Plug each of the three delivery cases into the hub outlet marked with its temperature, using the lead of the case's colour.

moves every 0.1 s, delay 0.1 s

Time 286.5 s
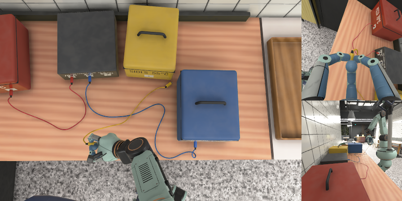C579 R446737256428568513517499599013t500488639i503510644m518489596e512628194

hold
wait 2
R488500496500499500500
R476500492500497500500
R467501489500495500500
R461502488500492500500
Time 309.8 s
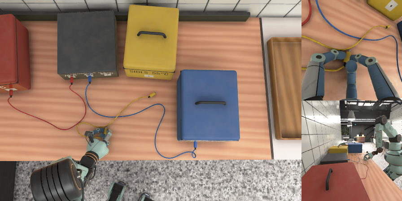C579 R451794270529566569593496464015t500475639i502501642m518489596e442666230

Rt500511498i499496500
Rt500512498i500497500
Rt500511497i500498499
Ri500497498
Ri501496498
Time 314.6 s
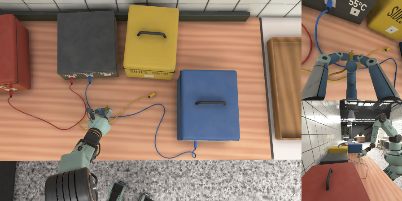C579 R451783296518569571597502474013t500486640i503508645m518489596e454658226

R502500548499494503500
R502500545500494503500
R501500537500495502500
R501500528500497502500
R500499515500498501500
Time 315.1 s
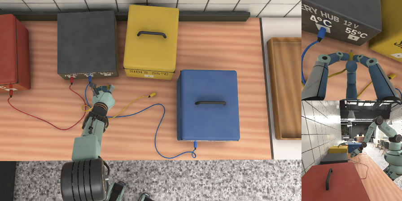C579 R452783321507570571599506484013t500486640i503508645m518489596e459664232

R500500504
hold
hold
hold
hold
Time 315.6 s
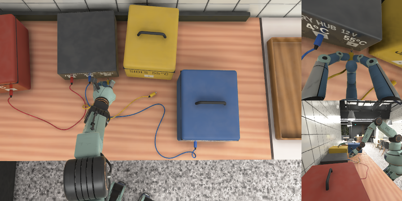C579 R452783324505570571599506486013t500486640i503508645m518489596e460666233

hold
R499501504502501501500
R498501507503501501500
R498501507
R499500506
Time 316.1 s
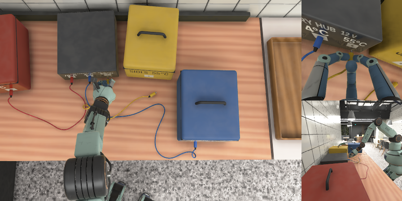C579 R452783326505569572599507486013t500486640i503508645m518489596e459667234

R500500505
R500500504
R500500504
hold
R500500501
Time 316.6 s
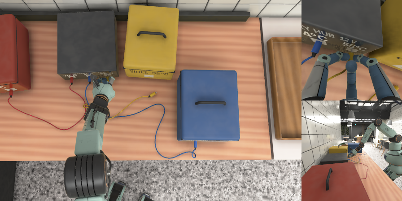C579 R451783329505569573599508486013t500486640i503508645m518489596e459668235

hold
hold
R500500501
R500500502
hold
hold
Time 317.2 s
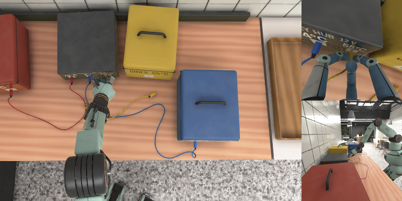C579 R451783329505569573599508486013t500486640i502508645m518489596e459668235

R500501500500498500500
R501501501500496500500
R501500502500494500500
R501500502500494500500
R500500502500502500500
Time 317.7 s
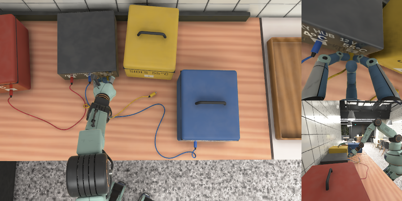C579 R451783329501569573599508491013t500486639i502508645m518489596e461668235

R498500502500509500500
R499501502500502500500
R502501502500493500500
R501500502500499500500
R498500502500508500500
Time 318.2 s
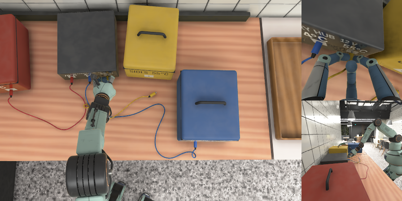C579 R451783330501569573599507492012t500486639i501509645m518489596e461668235

R498500501500505500500
R501501501500498500500
R502501501500496500500
hold
hold
